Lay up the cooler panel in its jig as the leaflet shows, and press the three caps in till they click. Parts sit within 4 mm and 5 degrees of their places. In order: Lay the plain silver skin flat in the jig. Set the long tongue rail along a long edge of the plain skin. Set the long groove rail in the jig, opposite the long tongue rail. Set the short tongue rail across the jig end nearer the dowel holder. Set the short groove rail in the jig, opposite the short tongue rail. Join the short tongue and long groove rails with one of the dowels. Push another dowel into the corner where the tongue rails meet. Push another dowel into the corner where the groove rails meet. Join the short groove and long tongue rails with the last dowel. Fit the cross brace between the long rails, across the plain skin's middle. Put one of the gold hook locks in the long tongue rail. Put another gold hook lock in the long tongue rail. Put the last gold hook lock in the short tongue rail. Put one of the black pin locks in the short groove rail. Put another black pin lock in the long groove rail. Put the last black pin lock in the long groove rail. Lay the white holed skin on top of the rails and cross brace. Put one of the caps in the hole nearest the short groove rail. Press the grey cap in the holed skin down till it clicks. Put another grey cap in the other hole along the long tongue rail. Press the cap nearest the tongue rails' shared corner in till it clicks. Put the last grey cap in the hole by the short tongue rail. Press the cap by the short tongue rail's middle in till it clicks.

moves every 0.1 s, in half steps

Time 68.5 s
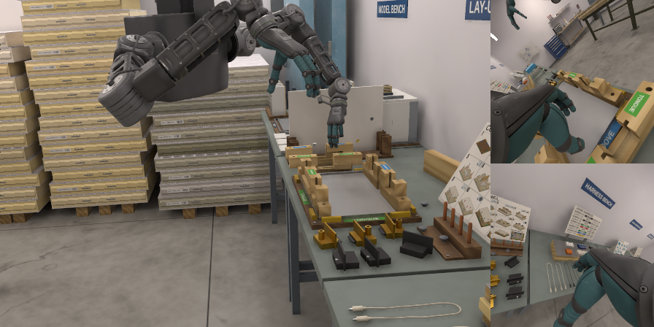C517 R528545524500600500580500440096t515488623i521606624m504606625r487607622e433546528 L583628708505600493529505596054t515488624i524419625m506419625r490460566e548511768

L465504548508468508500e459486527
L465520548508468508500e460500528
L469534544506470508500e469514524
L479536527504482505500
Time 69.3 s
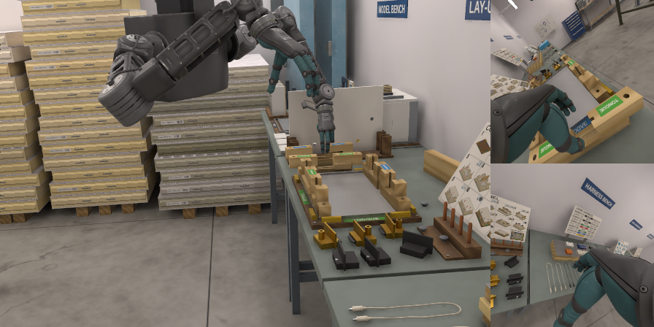C517 R528545524500600500580500440096t515488623i521606624m504606625r487607622e433545528 L575636720500600500502500600054t515488624i524419625m506419625r490460566e540513774

L500504500e495510504
Le495506504
hold
hold
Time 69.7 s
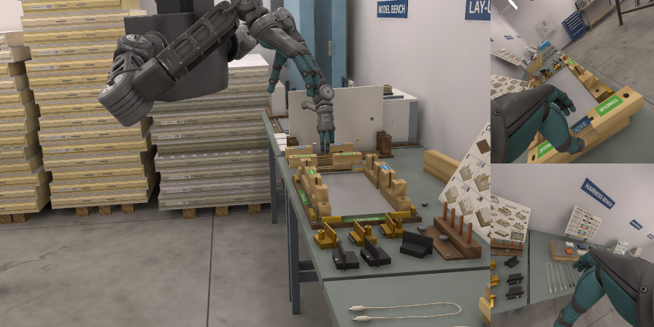C517 R528545524500600500580500440096t515488623i521606624m504606625r487607622e433545528 L575637720500600499502501600054t515488624i524419625m506419625r490460566e539515775

hold
hold
L498502501
L498516501501498502500
L498532501
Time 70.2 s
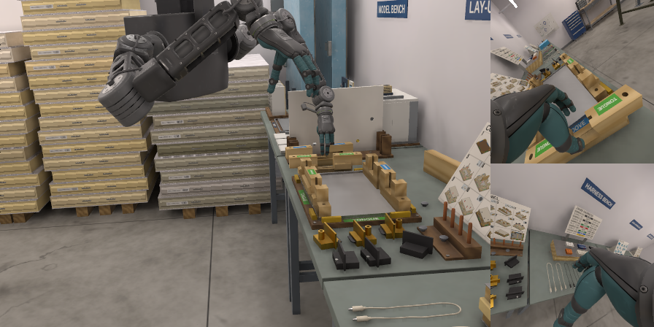C517 R528545524500600500580500440096t515488623i521606624m504606625r487607622e433545528 L575638720499600500502500600054t515488624i524419625m506419625r490460566e540516774

L498546501
L498552501
L500554500
L502550499
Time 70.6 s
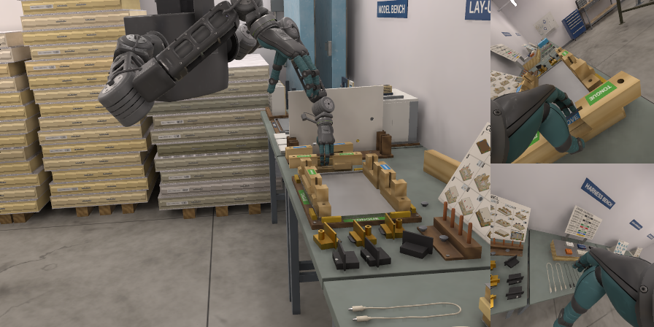C517 R528545524500600500580500440096t515488623i521606624m504606625r487607622e433545528 L574650720499600500502500600054t515488624i524419625m506419625r490460566e543524773

L499540498
L500530500500500500500t500497500i500502500m500502500
L501520502t501493500i500503500m500503500
L500512500t500498500i500501500m500501500
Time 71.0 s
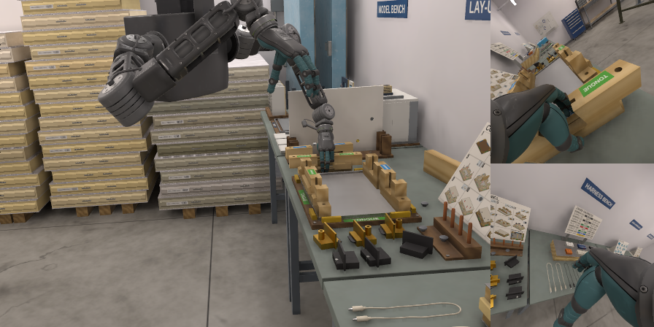C517 R528545524500600500580500440096t515488623i521606624m504606625r487607622e433545528 L574656720499600500502500600048t515483624i524421625m506421625r490460566e544530772

Lt500492499i500504500m500504499
L500504500t499500500i500501500m500501500
Lt500493499i500504499m500504499
Lt500501500i500501500m500500501
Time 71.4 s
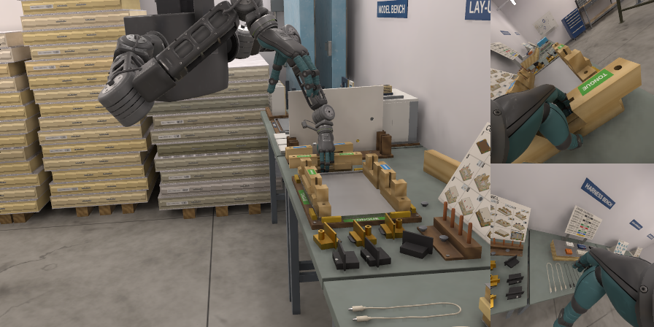C517 R528545524500600500580500440096t515488623i521606624m504606625r487607622e433545528 L574657720499600500502500600040t515479624i524424625m506423625r490460566e545531772

Lt500497500i500504500m500504500
Lt500498501i500504501m500504501
Li500504500m500505500
Lt500497500i500499500m500499500
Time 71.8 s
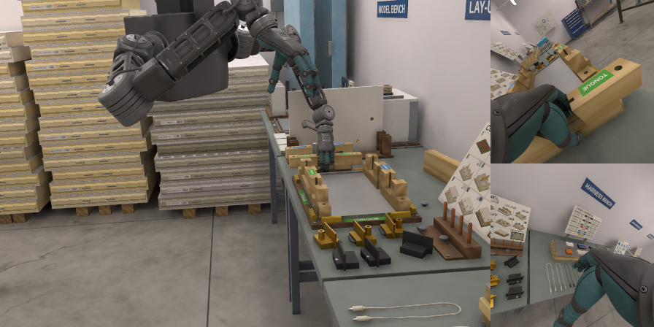C517 R528545524500600500580500440096t515488623i521606624m504606625r487607622e433545528 L574657720499600500502500600036t515478625i524426626m506426626r490460566e545531772

Lt500498500i500502500m500502500
Lt501482495i499510498m500510497r500500499
Lt503468488i498519495m499518493r500500497
Lt505459482i497523493m499522491
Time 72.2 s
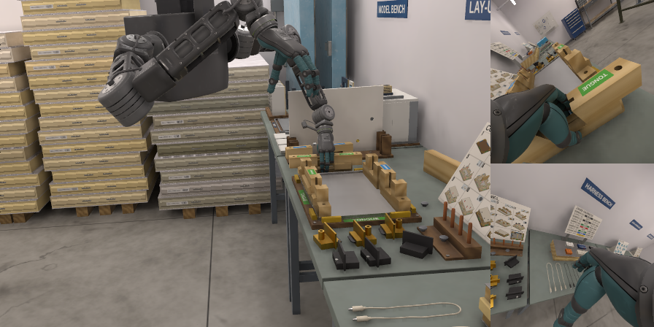C517 R528545524500600500580500440096t515488623i521606624m504606625r487607622e433545528 L574657720499600500502500600032t515475624i524428625m506428625r490460564e545531772

Lr500500497
Li498523493r500500497
hold
Lr500500497
hold
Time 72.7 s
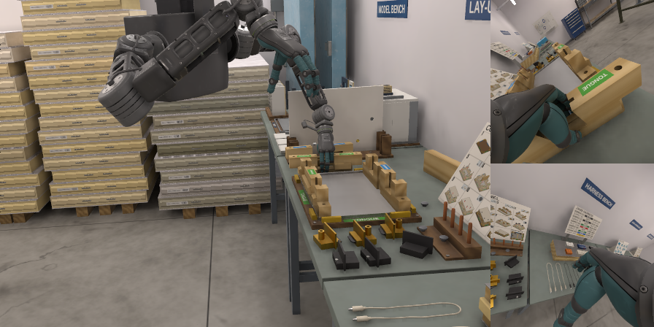C517 R528545524500600500580500440096t515488623i521606624m504606625r487607622e433545528 L574657720499600500502500600031t515474624i524428625m506428625r490459560e545531772

Lr500499497
L500492500
L500480500
L500466500t505460482r500499499
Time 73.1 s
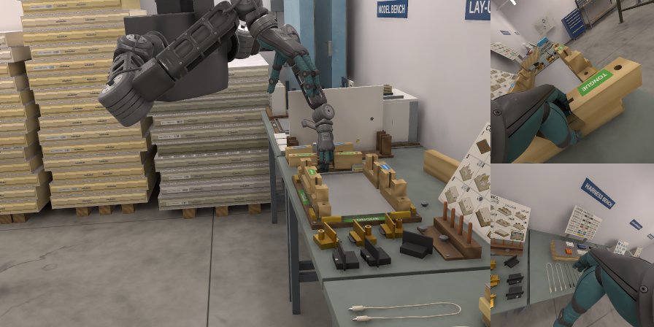C517 R528545524500600500580500440096t515488623i521606624m504606625r487607622e433545528 L574655720499600500502500600031t515474624i524428625m506428625r490459557e543531773

L500454500e464482522
L500442500
L501432497
L502430490
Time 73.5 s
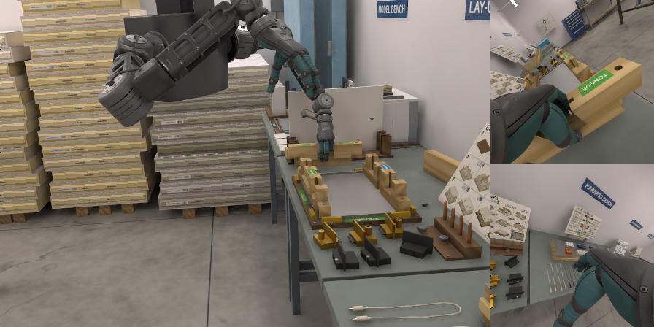C517 R528545524500600500580500440096t515488623i521606624m504606625r487607622e433546528 L574643720499600500502500600031t515474624i524428625m506428625r490458557e535525778

L503428481
L504432465
L507436447
L510448423500498500500
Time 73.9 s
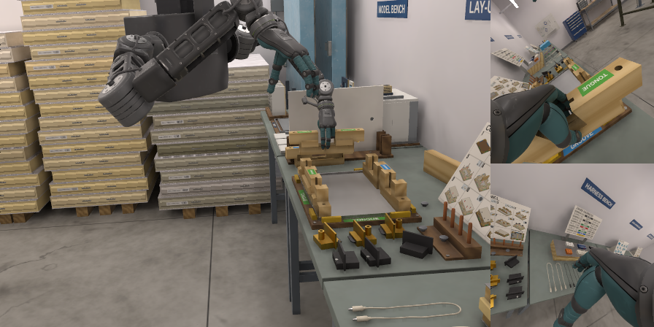C517 R528545524500600500580500440096t515488623i521606624m504606625r487607622e433546528 L575629712499600500502500600031t515474624i524428625m506428625r490458557e531520780

L512464407
L512482399
L511492397498498501500
L511496395
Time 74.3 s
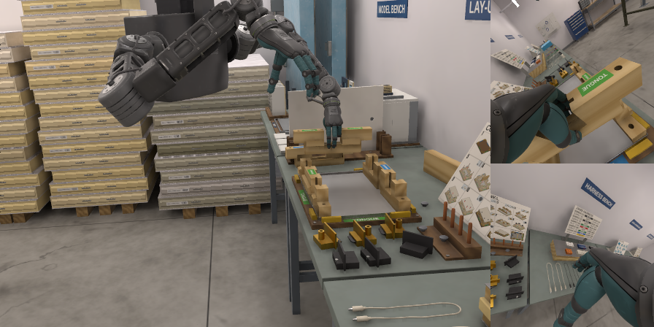C517 R528545524500600500580500440096t515488623i521606624m504606625r487607622e433546528 L577625692499600500500500600031t515474624i524428625m506428625r490458557e541523775

L511498395
L512498394499498498500
L513498396
L513496396
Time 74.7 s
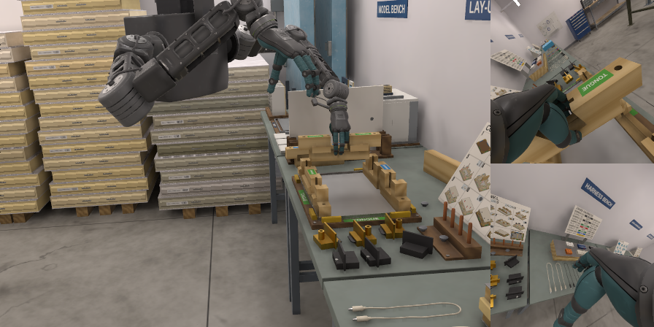C517 R528545524500600500580500440096t515488623i521606624m504606625r487607622e433545528 L579625671499600500500500600031t515474624i524428625m506428625r490458557e553533765

L513496396500498500500
L511496395e551538432
L511498395499498498500
L513496396
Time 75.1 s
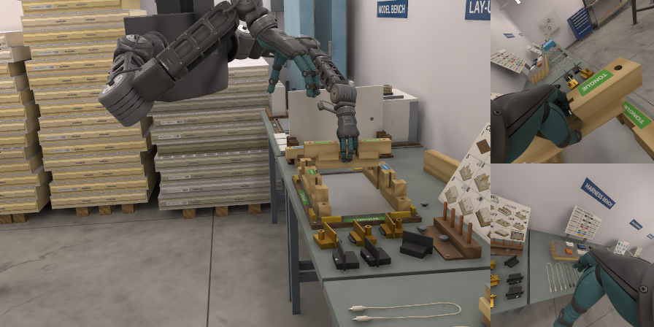C517 R528545524500600500580500440096t515488623i521606624m504606625r487607622e433545528 L582625649499600500499500600031t515474624i524428625m506428625r490458557e564542750

L511498397
L511498397498498501500
L513496396
L513500396499498498500
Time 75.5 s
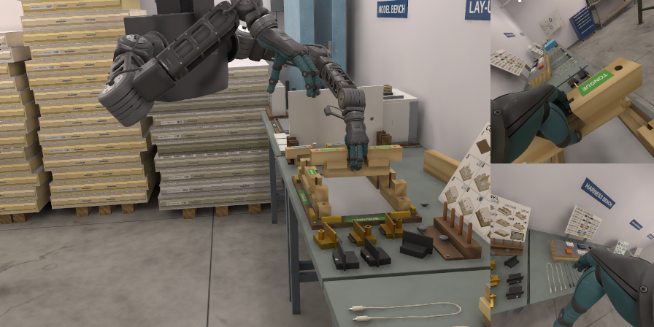C517 R528545524500600500580500440096t515488623i521606624m504606625r487607622e433545528 L585625623498600500498500600031t515474624i524428625m506428625r490458557e571550732

L510506399
L507520422
L505536452e503518446
L504542479e498514470
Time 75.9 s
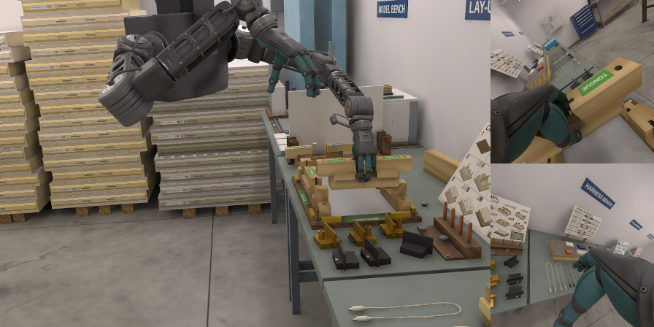C517 R528545524500600500580500440096t515488623i521606624m504606625r487607622e433545528 L586630606499600500497500600031t515474624i524428625m506428625r490458557e573555715

L502534495e496512486
L500522500
L501514502
L501506502
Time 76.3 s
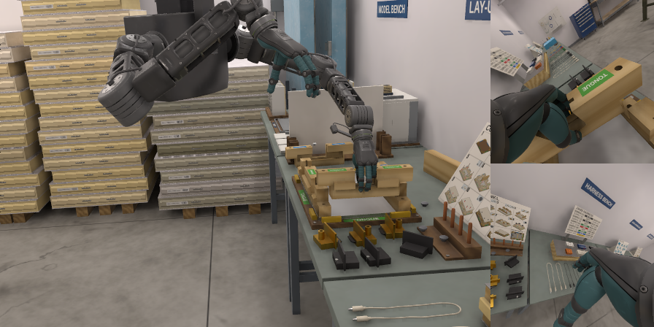C517 R528545524500600500580500440096t515488623i521606624m504606625r487607622e433545528 L587636605499600500497500600031t515474624i524428625m506428625r490458557e572558713

L500502500
L500500500
hold
hold
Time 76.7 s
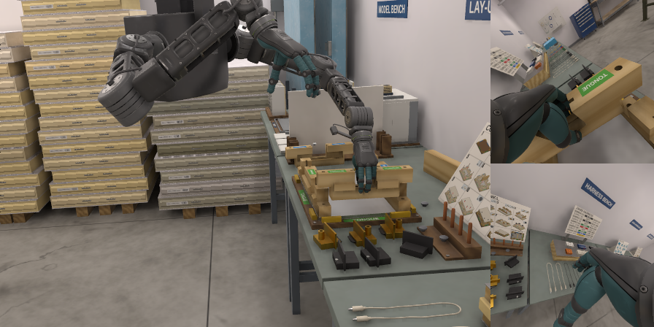C517 R528545524500600500580500440096t515488623i521606624m504606625r487607622e433545528 L586636605499600500497500600031t515474624i524428625m506428625r490458557e572558713

L502508504501498502500
L503516507502496504500
L502518505502498504500
L501516502
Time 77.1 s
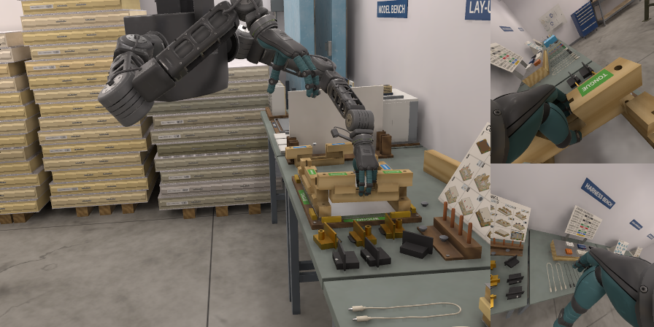C517 R528545524500600500580500440096t515488623i521606624m504606625r487607622e433545528 L587640607497600501496499600031t515474624i524428625m506428625r490458557e572559713

L502510499
L504506500
L504508500499500498500
L500512500499500494500
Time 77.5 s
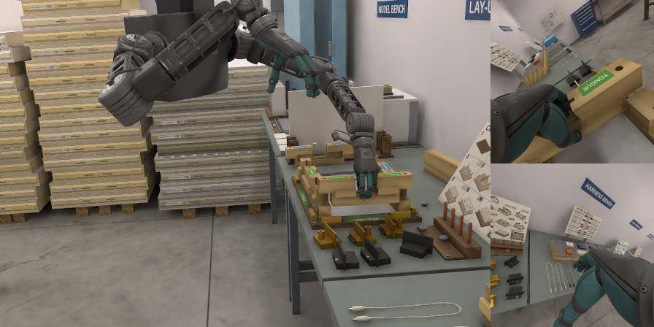C517 R528545524500600500580500440096t515488623i521606624m504606625r487607622e433545528 L587642607498600501496499600031t515474624i524428625m506428625r490458557e571560712

L498522501
L498528501
L500526504
L499518503
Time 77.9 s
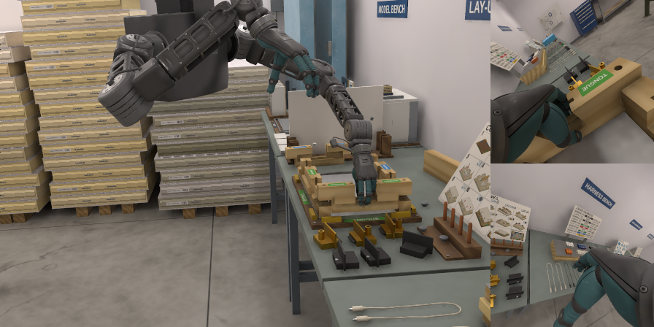C517 R528545524500600500580500440096t515488623i521606624m504606625r487607622e433545528 L587648607500600501496499600031t515474624i524428625m506428625r490458557e570563711

L501516502
L500516500
L502516499
L502514499t504468488i498517496m500516495r500499499
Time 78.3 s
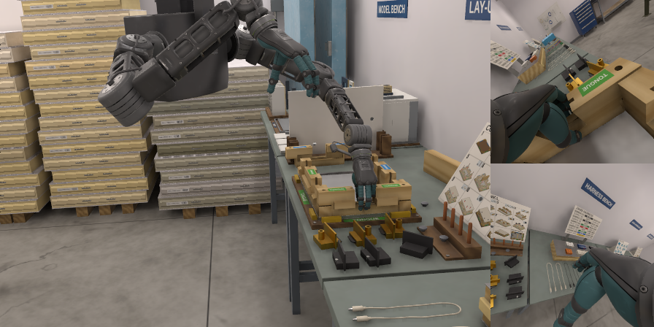C517 R528545524500600500580500440096t515488623i521606624m504606625r487607622e433545528 L587652607500600501496499600031t515475624i524428625m506428625r490458556e569564710

L502508499t501489498i499506499m500506499r500499500
Lt500501500i500499500m500499500r500501500
Lt500503500i500497500m499497500r500501501
Lt500504500i500495500m500495500
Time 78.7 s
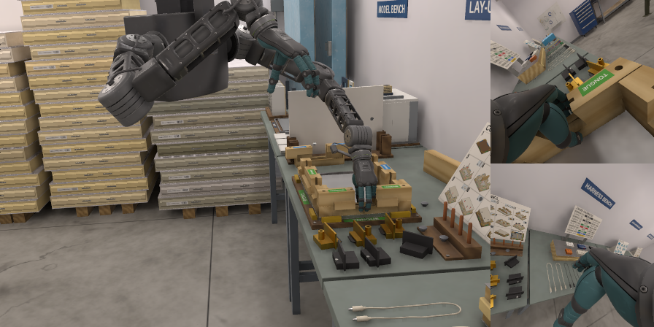C517 R528545524500600500580500440096t515488623i521606624m504606625r487607622e433545528 L587652607500600500496500600037t515478624i524425625m506425625r490458557e569565710

Lt500513500i500489500m500489500r500501504
Lt500511500i500492500m500493500r500501505
Lt500506500i499498500m500498500r500502506
Lr500501505
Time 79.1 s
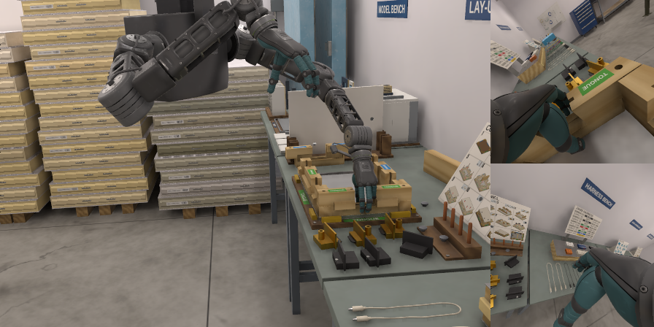C517 R528545524500600500580500440096t515488623i521606624m504606625r487607622e433545528 L587652607500600501496499600055t515488625i524418625m506418625r490460563e569565710

Lt500499500r500500504
Li500501500
hold
hold
R486508493499498498500
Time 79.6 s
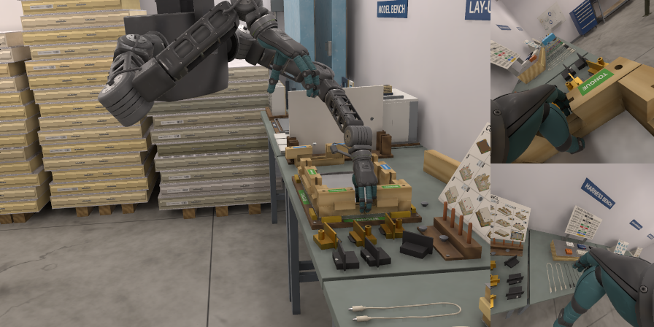C517 R528545524500600500580500440096t515488623i521606624m504606625r487607622e433545528 L587652607500600501496499600053t515487625i524420625m506419625r490459566e569565710

R469516483498494495500
R448526471495492489500
R436536463494490487500
R424542457494488485500
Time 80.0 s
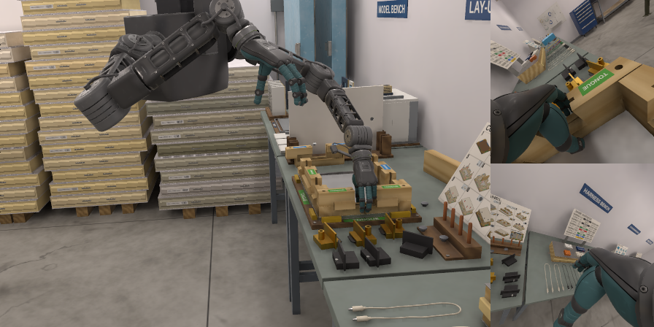C517 R520549519505600498583494444096t515488623i521606624m504606625r487607622e416548529 L587652607500600501496499600053t515487625i524420625m506419625r490459566e569565710

R422540456493488484500
R425536459494488485500
R433534462493488488500
R438532464493488488500
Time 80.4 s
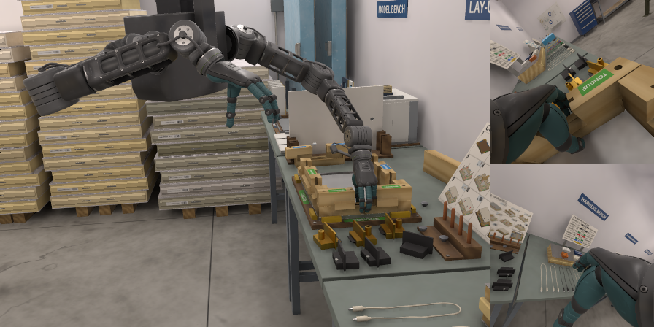C517 R503558509517598492587481454096t515488623i521606624m504606625r487607622e386536535 L587652607500600501496499600053t515487625i524420625m506419625r490459566e569565710

R436532465494490487500e418354552
R431532463494490487500e441380554 Le504494498
R428532460494490485500e456418550
R429534459494490485500e461462541
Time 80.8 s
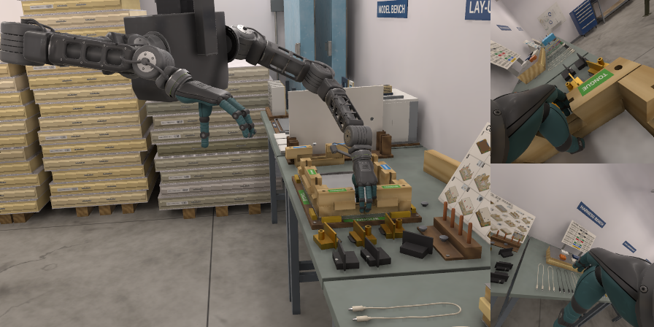C517 R489566502527596490588471463096t515488623i521606624m504606625r487607622e371510546 L587652607500600500496500600053t515487625i524420625m506419625r490459566e570564710

R432536460494490485500e464504531
R438534464494490487500e465532524
R445530470493490490500
R456528475495492493500
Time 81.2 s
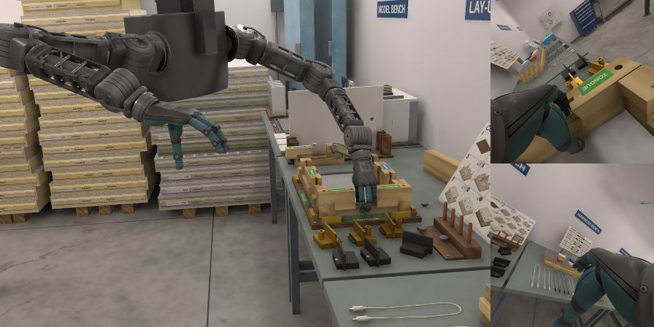C517 R476572494537592488587461470096t515488623i521606624m504606625r487607622e364515552 L587652607500600500496499600053t515487625i524420625m506419625r490459566e570564710

R469520483498494495500
R485512491 L500500500
R495504498
hold
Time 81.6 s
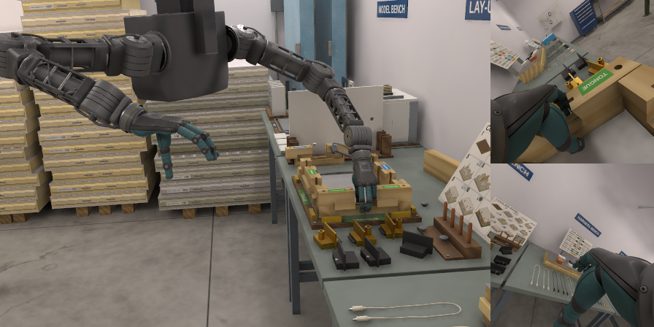C517 R472575491540591488587458473096t515488623i521606624m504606625r487607622e362519553 L587652607500600501496499600053t515487625i524420625m506419625r490459566e570564710

hold
L500480500
L500458500
L502434499
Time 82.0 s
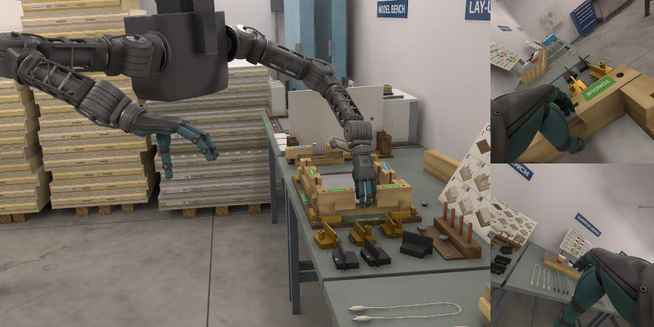C517 R472575491540591488587458473096t515488623i521606624m504606625r487607622e362519553 L587647607500600501496499600053t515487625i524420625m506419625r490459566e570562711

L500418500
L500408500
L500410500
L500426500
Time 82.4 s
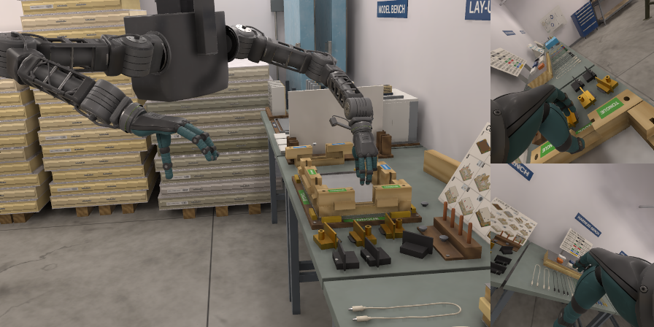C517 R472575491540591488587458473096t515488623i521606624m504606625r487607622e362519553 L587627607500600500496500600053t515487625i524420625m506419625r490459566e573555716

L500448500
L497474499
L500492500
hold
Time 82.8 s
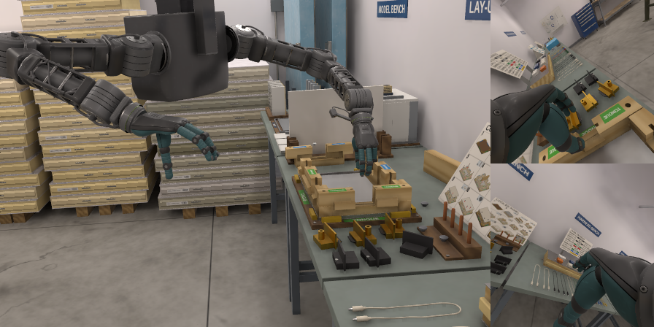C517 R472575491540591488587458473096t515488623i521606624m504606625r487607622e362519553 L587622607500600501496499600053t515487625i524420625m506419625r490459566e574553717

hold
hold
B500500505
B501500515
B502501527
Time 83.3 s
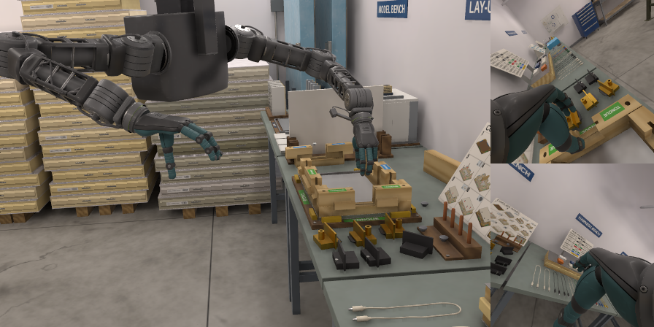C517 R475575492540591488587458475096t515488623i521606624m504606625r487607622e364519551 L588622610500600501494499600053t515487625i524420625m506419625r490459566e573553720

B502502537
L501500502 B502502546
B503502554
B504502562
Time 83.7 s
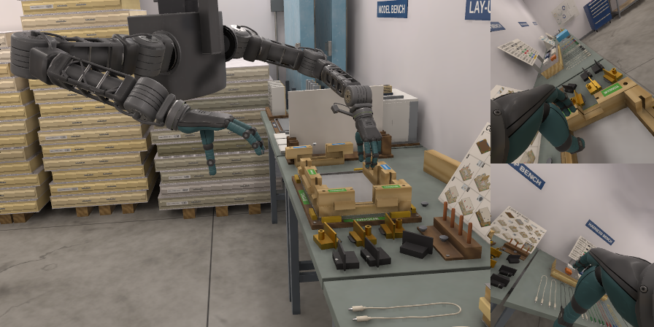C517 R499575496541591494590458487096t515488623i521606624m504606625r487607622e381519541 L595622629500600501480499598053t515487625i524420625m506419625r490459566e565553735

B505502568
B505503573
R500500500 B505503577
B505502579
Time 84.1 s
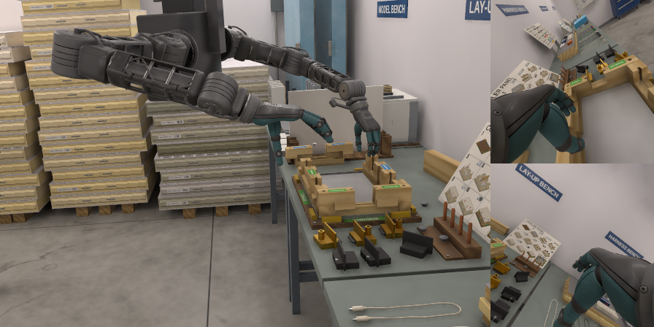C517 R532575508542591502591458504096t515488623i521606624m504606625r487607622e412519528 L601622656500600500462499593053t515487625i524420625m506419625r490459566e549553758

B505502579
B506501577
B506501575
B505501571
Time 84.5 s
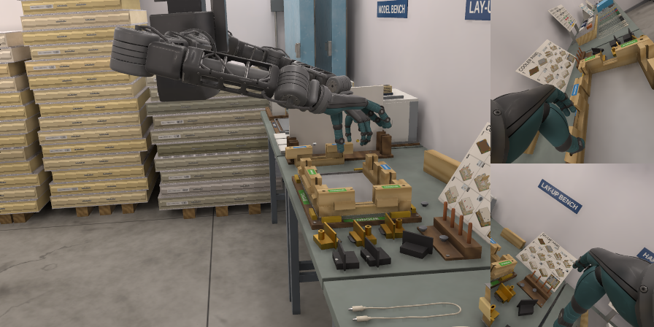C517 R573575534540591513587458528096t515488623i521606624m504606625r487607622e447519522 L601622694500600500439500579053t515487625i524420625m506419625r490459566e527553778

B504500565
B504500558
B504500550
B503500541
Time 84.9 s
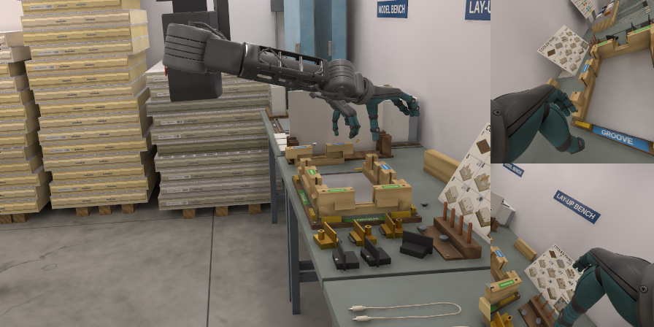C517 R596575557537591520580458543096t515488623i521606624m504606625r487607622e474519522 L594622720499600500426500567053t515487625i524420625m506419625r490459566e507553788

B502500532
B501500521
B501500510
hold
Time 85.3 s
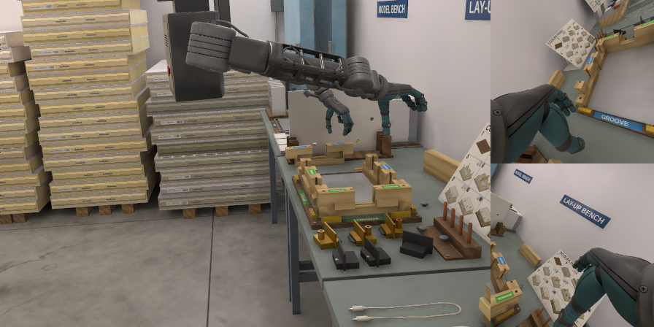C517 R603575566535591522577458548096t515488623i521606624m504606625r487607622e485519523 L591622729499600500422500562053t515487625i524420625m506419625r490459566e499553791

hold
hold
hold
hold
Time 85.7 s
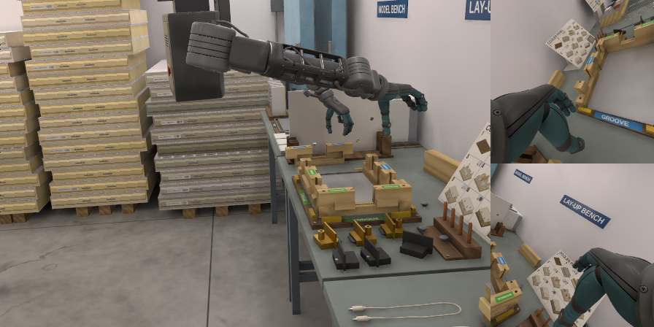C517 R603575566536591522577458548096t515488623i521606624m504606625r487607622e485519523 L591622729499600500422499562053t515487625i524420625m506419625r490459566e499553791

L497504508498482501500t500501500i500499500m500499500
L494508516496462500500
L488512523496446500500
L487512525494436501500
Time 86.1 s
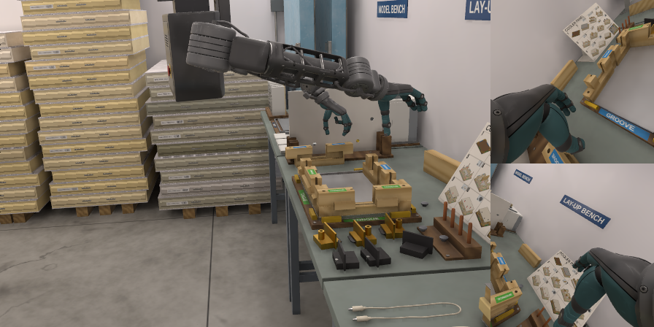C517 R603575566536591522577458548096t515488623i521606624m504606625r487607622e485519523 L589624733499600497406500535054t515488625i524419625m506418625r490459566e495554793

L488512527494432501500
L488514527494432501500
L488514527493430499500
L486514528493430499500
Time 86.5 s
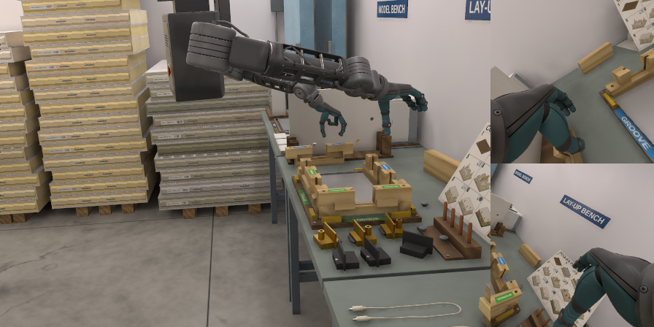C517 R604575566536591522577458548096t515488623i521606624m504606625r487607622e485519523 L587627738501600493400501491054t515488625i524419625m506418625r490459566e490559793

L485514526495430498500e498522490
L487514525495432498500
L487514525495432498500
L487514525497430497500
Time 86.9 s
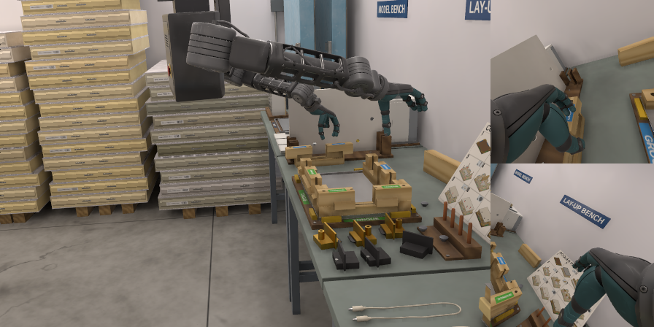C517 R604575566536591522577458548096t515488623i521606624m504606625r487607622e485519523 L584630744508599491422500437054t515488625i524419625m506418625r490459566e490565790

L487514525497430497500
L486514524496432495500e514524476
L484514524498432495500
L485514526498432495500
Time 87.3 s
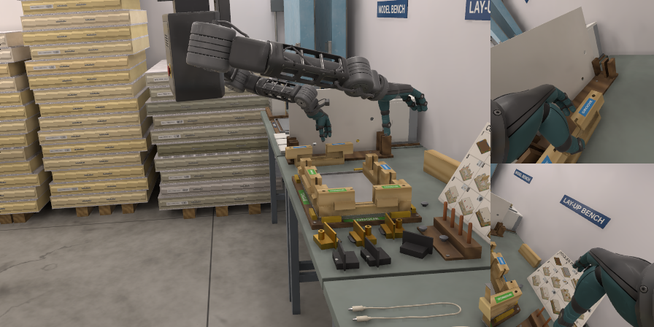C517 R604575566536591522577458548096t515488623i521606624m504606625r487607622e485519523 L581633750516599494464500407054t515488625i524419625m506418625r490459566e492571785

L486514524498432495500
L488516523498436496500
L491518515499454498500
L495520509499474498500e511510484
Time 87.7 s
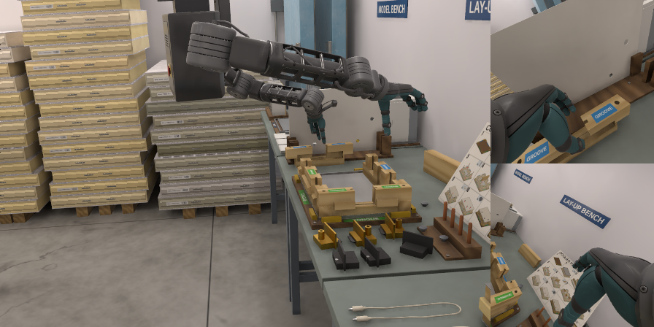C517 R604575566536591522577458548096t515488623i521606624m504606625r487607622e485519523 L579636754520598500504499400054t515488625i524419625m506418625r490459566e495577778

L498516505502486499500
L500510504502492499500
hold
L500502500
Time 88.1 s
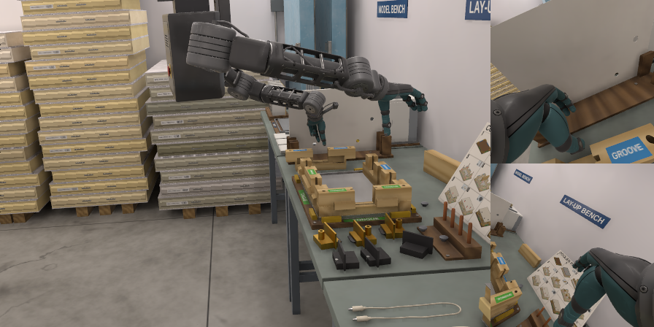C517 R604575566536591522577458548096t515488623i521606624m504606625r487607622e485519523 L579638755520598502509500400054t515488625i524419625m506418625r490459566e496578777

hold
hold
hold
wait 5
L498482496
